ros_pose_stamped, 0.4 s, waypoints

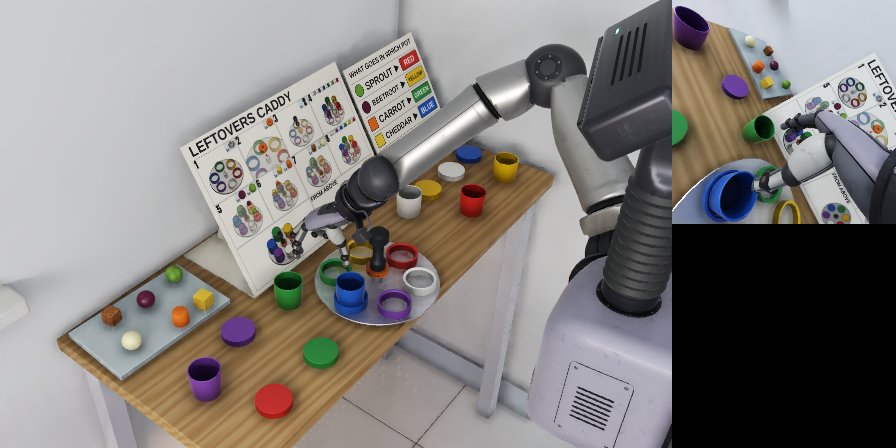R 547 -132 111, 0 0 -100, 98 21 0, 74, tips 12 -4 104, 20 82 105, 5 82 105, -8 34 53. Base. Camera -5 694 950, 42 -67 -61, -85 -53 0
pose: {position: {x: 0.5473, y: -0.1324, z: 0.1110}, orientation: {x: 0.629, y: 0.778, z: -0.003, w: 0.000}}
gripper: {position: 0.0736}
thumb: {thumb_x: 0.0120, thumb_y: -0.0040, thumb_z: 0.1044}
index: {index_x: 0.0202, index_y: 0.0822, index_z: 0.1053}
middle: {middle_x: 0.0054, middle_y: 0.0822, middle_z: 0.1053}
ring: {ring_x: -0.0083, ring_y: 0.0341, ring_z: 0.0534}
base: {forward: 0.0000, left: 0.0000, turn_left: 0.000}

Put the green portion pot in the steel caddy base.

pose: {position: {x: 0.5957, y: -0.1068, z: 0.0785}, orientation: {x: 0.670, y: 0.742, z: -0.001, w: -0.003}}
gripper: {position: 0.0733}
thumb: {thumb_x: 0.0117, thumb_y: -0.0043, thumb_z: 0.1039}
index: {index_x: 0.0201, index_y: 0.0823, index_z: 0.1052}
middle: {middle_x: 0.0054, middle_y: 0.0830, middle_z: 0.1053}
ring: {ring_x: -0.0083, ring_y: 0.0338, ring_z: 0.0548}
